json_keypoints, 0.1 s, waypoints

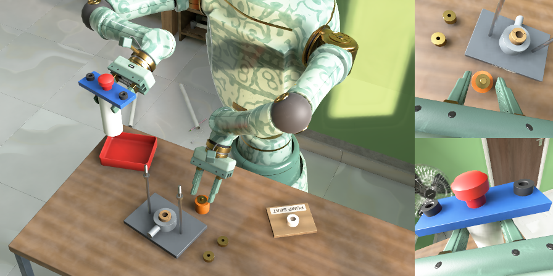R 585 -82 354, 95 6 -31, 6 -100 -1, 48. L 460 124 60, 55 10 -83, 19 -98 0, 44. Base. Camera 1299 878 1394, -53 -47 -70, -67 74 1
{"right": {"points": [471.1, -90.0, 390.9, 582.7, -48.3, 354.1, 587.1, -116.1, 353.2]}, "left": {"points": [393.7, 111.7, 159.0, 465.6, 92.6, 59.6, 453.8, 155.1, 59.4]}, "base": [0.0, 0.0, 0.000]}

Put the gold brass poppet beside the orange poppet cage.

{"right": {"points": [469.9, -89.6, 391.1, 581.8, -51.6, 354.7, 586.0, -111.3, 354.3]}, "left": {"points": [386.5, 110.3, 170.1, 458.4, 91.2, 70.7, 446.7, 153.8, 70.6]}, "base": [0.2, -0.5, -0.001]}
